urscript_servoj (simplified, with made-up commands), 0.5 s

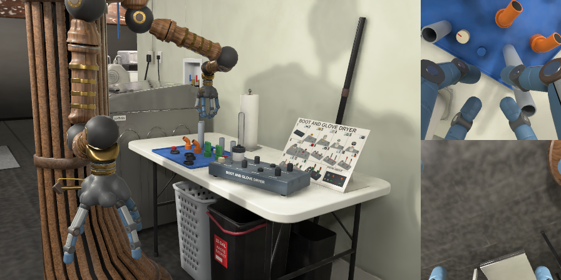R joints 5 -5 50 112 4 -109 -119, 301 -599 93, 0 0 -100, 42 91 0, 195, tips 0 -110 179, 109 0 179, 0 109 179, -109 0 179. L joints 21 70 98 95 -69 -84 -86, 292 808 227, 0 0 -100, -83 -55 0, 41, tips 0 30 178, 31 0 179, 0 -31 178, -31 0 179. Torso joints 493. Base. Camera 720 -1440 547, -17 96 -20, 98 18 2
right: servoj([0.0897, -0.0898, 0.8784, 1.9577, 0.0755, -1.8985, -2.0775])
right: rq_move(0)
right: set_thumb([0.000, -0.110, 0.179])
right: set_index([0.109, 0.000, 0.179])
right: set_middle([0.000, 0.109, 0.179])
right: set_ring([-0.109, 0.000, 0.179])
left: servoj([0.3741, 1.2152, 1.7135, 1.6572, -1.2029, -1.4714, -1.4930])
left: rq_move(201)
left: set_thumb([0.000, 0.030, 0.178])
left: set_index([0.031, 0.000, 0.179])
left: set_middle([0.000, -0.031, 0.178])
left: set_ring([-0.031, 0.000, 0.179])
set_torso([0.493])
set_base([0.000, 0.000, 0.0000])

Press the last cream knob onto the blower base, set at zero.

right: servoj([0.0901, -0.0905, 0.8784, 1.9579, 0.0767, -1.8984, -2.0775])
left: servoj([0.2711, 1.1108, 1.7591, 1.5801, -1.1027, -1.4108, -1.7121])
left: rq_move(200)
left: set_thumb([0.000, 0.031, 0.178])
left: set_index([0.032, 0.000, 0.179])
left: set_middle([0.000, -0.032, 0.178])
set_base([0.000, 0.000, 0.0002])
